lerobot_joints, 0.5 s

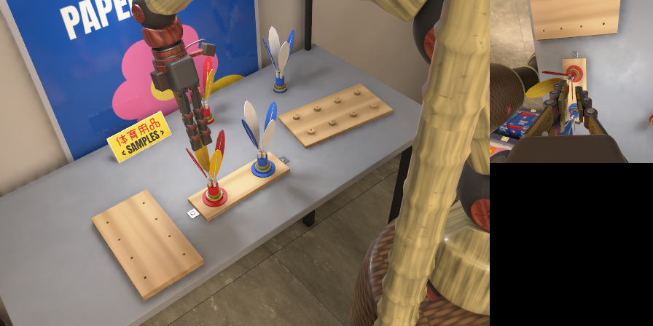R joints -30 28 28 73 4 68 -79, 534 309 171, -28 -8 -96, 92 26 -29, 15. Torso joints 285. Base. Camera -275 441 873, 69 -20 -70, -34 -94 -7
{"j1.pos": -29.6, "j2.pos": 27.7, "j3.pos": 28.0, "j4.pos": 72.7, "j5.pos": 4.4, "j6.pos": 67.6, "j7.pos": -78.7, "grip.pos": 11, "t1.pos": 284.7, "forward.pos": 0.0, "left.pos": 0.0, "turn_left.pos": 0.0}

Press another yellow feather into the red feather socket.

{"j1.pos": -29.6, "j2.pos": 13.3, "j3.pos": 28.7, "j4.pos": 82.5, "j5.pos": 2.7, "j6.pos": 65.3, "j7.pos": -77.7, "grip.pos": 43, "t1.pos": 284.7, "forward.pos": 0.0, "left.pos": 0.1, "turn_left.pos": 0.0}
